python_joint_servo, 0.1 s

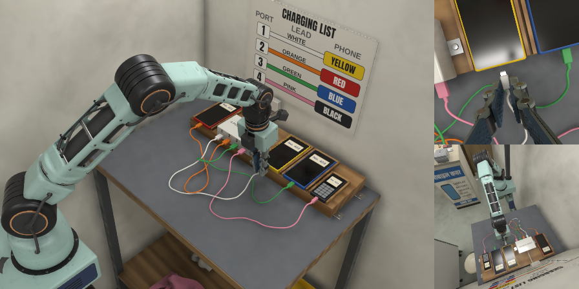R joints 32 42 25 85 -19 48 -1, 622 -152 915, 17 0 -98, -2 -100 0, 11. Torso joints 327. Base. Camera -196 -740 1843, 56 52 -65, 69 -72 2
arm.servo_j([0.560, 0.729, 0.437, 1.479, -0.337, 0.834, -0.018])
arm.gripper.move(0.011)
torso.move(0.327)
base.move(0.000, 0.000, 0.000)

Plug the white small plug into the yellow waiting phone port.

arm.servo_j([0.548, 0.747, 0.433, 1.445, -0.340, 0.845, -0.016])
arm.gripper.move(0.006)
